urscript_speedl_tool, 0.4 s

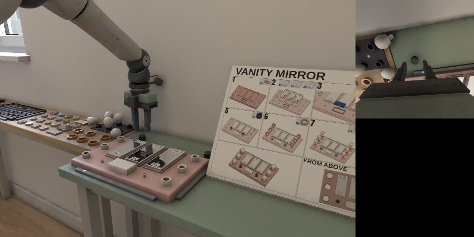R -126 294 846, 0 100 0, 81 0 -58, 42. Base. Camera 1061, 0 30 95, 100 1 0

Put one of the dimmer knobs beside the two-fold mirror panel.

speedl(in_tool([0.000, 0.000, 0.036, 0.00, 0.00, 0.00]), a=5)
rq_move(178)
set_base([0.000, 0.000, 0.000])
